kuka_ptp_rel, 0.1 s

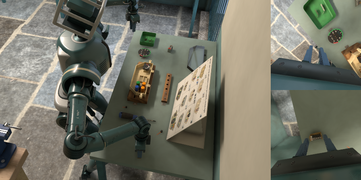R joints 72 90 -86 123 -98 79 36, 326 -393 43, 0 -1 -100, 4 100 -1, 50. L joints 121 107 -106 126 -89 106 -132, 270 449 151, 1 0 -100, 46 -89 1, 22. Torso joints 380. Base. Camera 283 -1110 1256, 1 68 -74, 100 2 3

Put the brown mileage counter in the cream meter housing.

R: PTP_REL {A1 -0.46, A2 -0.23, A3 -0.29, A4 -0.24, A5 -0.45, A6 -0.62, A7 0.08}
